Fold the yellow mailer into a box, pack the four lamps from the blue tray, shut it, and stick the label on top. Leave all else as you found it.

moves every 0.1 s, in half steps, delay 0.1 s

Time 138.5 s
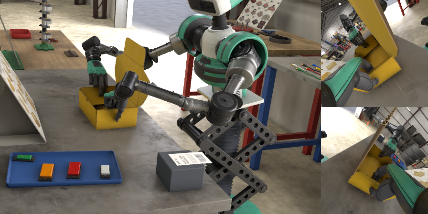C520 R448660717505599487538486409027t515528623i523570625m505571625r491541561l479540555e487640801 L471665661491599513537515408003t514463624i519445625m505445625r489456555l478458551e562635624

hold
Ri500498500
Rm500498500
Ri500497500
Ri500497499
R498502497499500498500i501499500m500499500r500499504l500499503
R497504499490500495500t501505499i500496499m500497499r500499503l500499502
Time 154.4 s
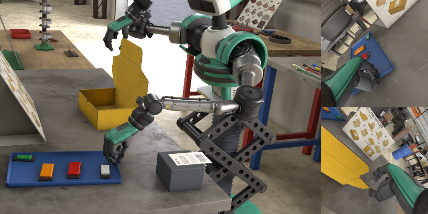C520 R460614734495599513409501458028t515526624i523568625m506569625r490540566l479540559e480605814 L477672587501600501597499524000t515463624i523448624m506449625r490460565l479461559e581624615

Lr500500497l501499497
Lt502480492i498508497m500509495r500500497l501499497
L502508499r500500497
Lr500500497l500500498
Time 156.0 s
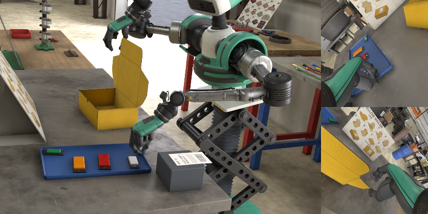C520 R460614734495599513409501458028t515526624i523568625m506569625r490540566l479540559e480605814 L500672610500600500597500524000t516461624i523448625m507449624r490458556l478458551e606606614

L555506556
L542506543t501483493i499506497r500499499
L524506525t500492497i499503499m499504498
L512506512t500501500i500499500m500499500r500501500
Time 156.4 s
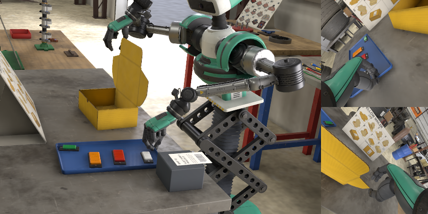C520 R460614734495599513409501458028t515526624i523568625m506569625r490540566l479540559e480605814 L508672618501600500597499524000t516461624i523448624m507449624r490457556l478458551e612596616

Lr500501501
Lt500502500i500498500m500498500
Lt500502500i500497500m500498500
Lt500504500i500495500m501496500
Lt500509500i501487501m501486500r500500502l500501503
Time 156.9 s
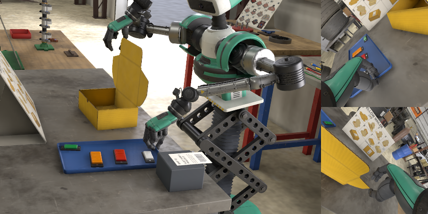C520 R460614734495599513409501458028t515526624i523568625m506569625r490540566l479540559e480605814 L508672619501600501597499524003t515464624i523446624m507446624r490458557l478458551e612596616

L503504501500500500500i501485501m500483501r500501506
Li501484501m500484501l501502506
Li501487501m498490501r500501503l501501503
Li500491501m498494501r500500502
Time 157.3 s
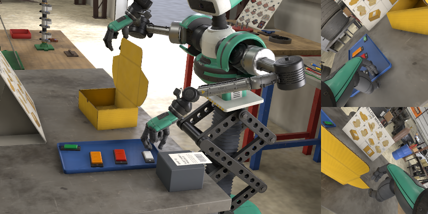C520 R460614734495599513409501458028t515526624i523568625m506569625r490540566l479540559e480605814 L509672619501600501597499524025t515472624i523433624m508431624r490459562l478460555e612596616

Li500494502m498497502r500500502l500500502
hold
Li501497502m499500502r500500502
Li501498501m500501501r500500502l500500502
Li501499501m500502501
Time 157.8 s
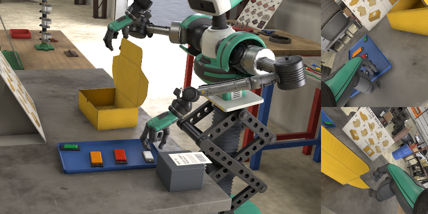C520 R460614734495599513409501458028t515526624i523568625m506569625r490540566l479540559e480605814 L509672619500600501597500524029t515473624i523429625m505429625r490459565l478460558e612595616

Li501500501m500503501l501500501
Li501500501m500503501
Li501501501m500503501
Li500501500m501503500
hold
Li500501499m501502499
Li500502500
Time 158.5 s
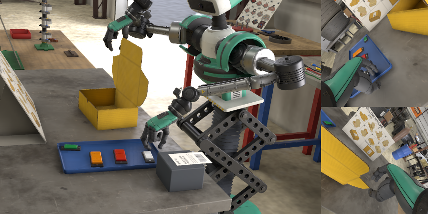C520 R460614734495599513409501458028t515526624i523568625m506569625r490540566l479540559e480605814 L508672619500600501597500524025t515473624i524431626m507434625r490459566l479460559e612595616

Lm500501500
L503506501t500502500i499501500m500498500
L503482501t500508500i499494499m500492500
L502446499t500513501i499487499m500486500
L489422490t500512500m500488500
L476422479499502498500i500493500
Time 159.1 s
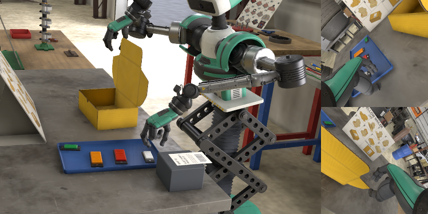C520 R460614734495599513409501458028t515526624i523568625m506569625r490540566l479540559e480605814 L508665618501600501597499524044t515482625i523423625m507424626r490459566l479460559e613593617

L459436462m500497500
L442454446500504500500
L434474437
L431490436500504500500e427584488
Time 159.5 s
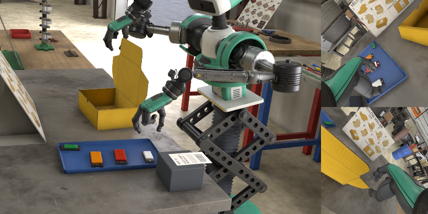C520 R460614734495599513409501458028t515526624i523568625m506569625r490540566l479540559e480605814 L498653609501600501598499522053t515487624i523419625m507419626r490459566l479460559e604606613

L431498436500504500500
L429500436498504501500
L450502455
L480502482
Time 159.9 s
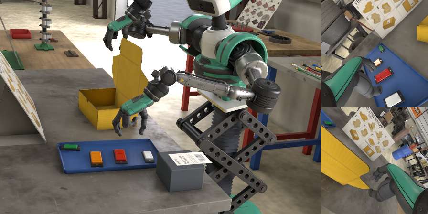C520 R460614734495599513409500458028t515526624i523568625m506569625r490540566l479540559e480605814 L484652596501600502598498518053t515487624i523419625m507419626r490459566l479460559e588619613

hold
L502498499
L500500500
L497528502
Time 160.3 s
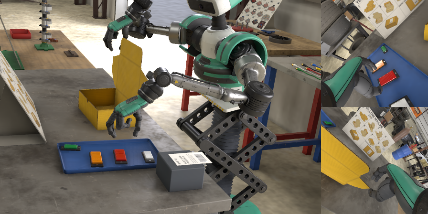C520 R460614734495599513409501458028t515526624i523568625m506569625r490540566l479540559e480605814 L483652595501600501598499519053t515487624i523419625m507419626r490459566l479460559e587619613

L493564509
L493578509
L497564507
L499550503
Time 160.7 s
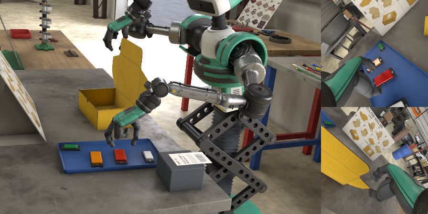C520 R460614734495599513409501458028t515526624i523568625m506569625r490540566l479540559e480605814 L481665596501600501598499519053t515487624i523419625m507419626r490459566l479460559e588623614

L501544502
L501530502
L500512500
hold
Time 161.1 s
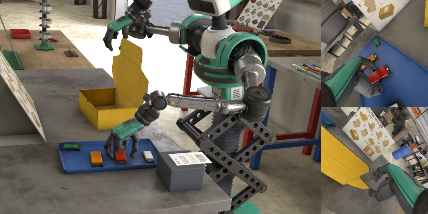C520 R460614734495599513409501458028t515526624i523568625m506569625r490540566l479540559e480605814 L481672597501600501598499519053t515487624i523419625m507420625r490459566l479460559e588624615

Lt500498500i500501500m500501500
Lt500493500i500507500m500507500
Lt500488500i500512500m500512500
Lt500488500i500512500m500512500
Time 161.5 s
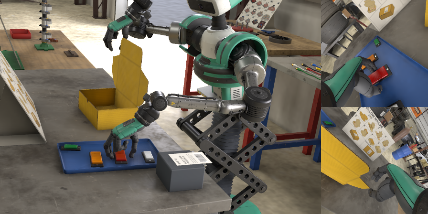C520 R460614734495599513409501458028t515526624i523568625m506569625r490540566l479540559e480605814 L481672597500600500598500519041t515481624i523424626m507426625r490459566l479460559e588624615

Lt500490500i500511500m500505500
Lt500501500i500501500m500501500
Lt500495499i500503499m499504499r500500499
Lr500500497l500500498
Lt500492499i500505499m500506499
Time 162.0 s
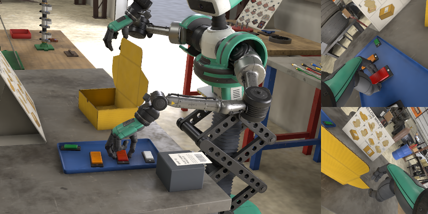C520 R460614734495599513409501458028t515526624i523568625m506569625r490540566l479540559e480605814 L481672597501600500598499519034t515478624i524429626m506429626r490459565l479461559e588624615

Lr500500497l500500497
hold
Li499504499
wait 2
L501474502
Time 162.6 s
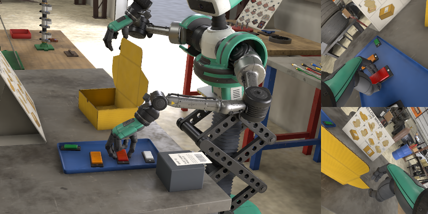C520 R460614734495599513409501458028t515526624i523568625m506569625r490540566l479540559e480605814 L481672597501600500598499519033t515478625i524430625m507430626r490460562l479460556e588624615

L500436504
L495420519500510500500t501491498i500504499m500504498r500499499
L489432539501524502500
L483450557500532504500t501489497i500505499m499506498r500499498l500499498
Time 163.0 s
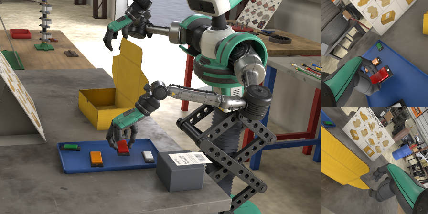C520 R460614734495599513409501458028t515526624i523568625m506569625r490540566l479540559e480605814 L481660599501600500599499514030t515477624i524431625m507432625r490459562l479460556e586622614

L481460565500536504500t501488497i499506499
L480466568501536502500
L480468568502536503500t502486497i499507499m500507498r500499498l500500499
L481472570502538503500
